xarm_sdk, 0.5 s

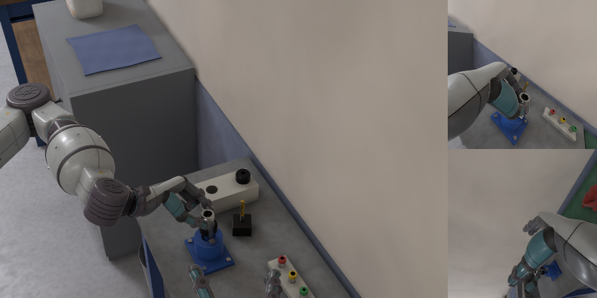R 692 -182 361, 23 96 17, 92 -16 -36, 119, tips 21 -14 152, 30 130 154, 6 130 155. L 742 151 145, 65 -43 -62, -55 -83 0, 12, tips 21 -35 153, 23 -80 154, 9 -56 78. Base. Camera 491 -685 1123, 25 71 -66, 94 -34 0
right.set_servo_cartesian([691.6, -182.1, 361.3, -64.0, -66.7, -37.7])
right.set_gripper_position(850)
right.move_thumb(21.3, -13.6, 151.9)
right.move_index(30.0, 129.6, 153.6)
right.move_middle(5.7, 130.3, 154.5)
left.set_servo_cartesian([742.4, 151.3, 145.0, 179.7, -51.6, -33.3])
left.set_gripper_position(89)
left.move_thumb(21.2, -35.5, 152.9)
left.move_index(23.1, -80.5, 154.5)
left.move_middle(9.0, -56.2, 78.5)
base.move(0.0, 0.0, 0.0)

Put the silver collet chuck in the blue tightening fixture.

right.set_servo_cartesian([691.1, -182.2, 361.5, -63.9, -66.7, -37.7])
right.move_thumb(21.2, -13.5, 151.9)
right.move_index(30.0, 129.5, 153.6)
left.set_servo_cartesian([741.8, 151.8, 132.1, 179.7, -51.6, -33.3])
left.set_gripper_position(0)
left.move_thumb(25.7, -59.7, 145.7)
left.move_index(26.9, -56.5, 146.5)
left.move_middle(9.0, -56.3, 78.5)
